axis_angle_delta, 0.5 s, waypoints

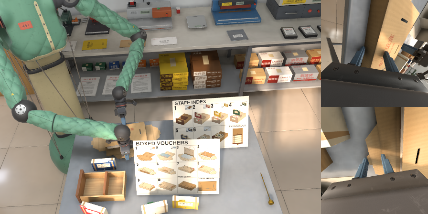R 838 130 22, -5 2 -100, -91 42 5, 37. L 653 216 33, 58 -27 -77, 70 -32 64, 54. Base. Camera 1770 -182 1372, -60 36 -72, 56 83 -5

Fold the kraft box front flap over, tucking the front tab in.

right position: -0.6 0.3 -0.3; rotation: 0.60 0.78 0.18 0.3; gripper: 3.6
left position: 0.0 0.0 0.0; rotation: 0.22 -0.97 -0.04 0.6; gripper: 5.4
base: 0.0 0.0 0.0
